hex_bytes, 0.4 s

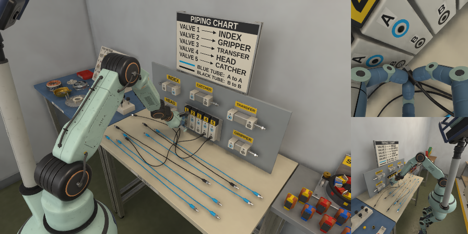R 45 732 1024, 51 73 46, -35 67 -66, 9, tips 0 -11 131, 13 6 133, -11 4 133. Base. Camera 799, 0 55 84, 100 0 0

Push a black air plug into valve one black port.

8027AA83F96583280EFFF80081A7F17DB7F37EA8237EC7E8800800800
